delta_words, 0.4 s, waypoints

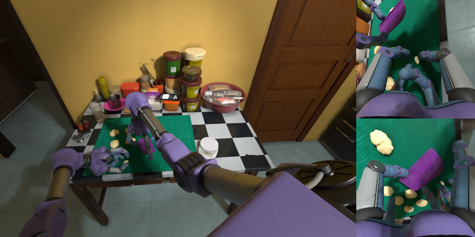R -184 703 629, 0 100 1, -92 0 -40, 55, tips 0 -38 169, 120 0 176, 0 37 168, -117 0 177. L -290 753 537, 62 64 46, 60 0 -80, 36, tips 0 27 179, 35 0 179, 0 -28 179, 26 0 114. Camera 779, 0 65 76, 100 0 0

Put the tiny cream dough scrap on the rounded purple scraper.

R right 2 up 8 away 5 cw 3 close 15t500510494i500500500m500486492r501500500 L right 5 down 6 away 5 tipaway 0 open 1t500501501i500500500m500500500r500500500
